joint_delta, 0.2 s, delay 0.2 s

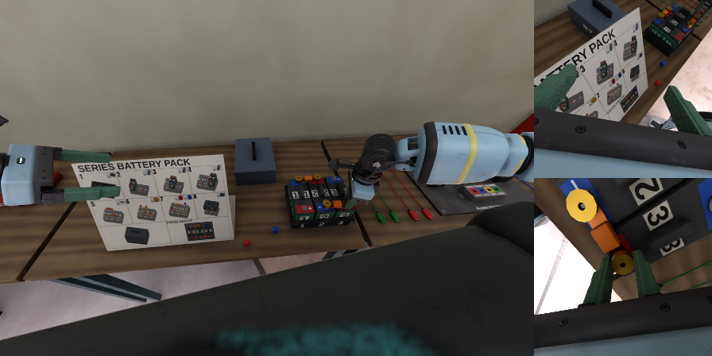R joints 112 68 -118 118 -98 70 -13, 381 -347 125, 0 0 -100, 90 -44 0, 26. L joints 48 68 -19 118 -74 64 -29, 446 258 335, 36 -74 -57, -90 -43 -1, 110. Torso joints 492. Base. Camera 123 -17 613, 64 -14 -75, -22 -98 0

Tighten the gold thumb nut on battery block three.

R504502494502498494550515 L499500500500500500500500 B500500500
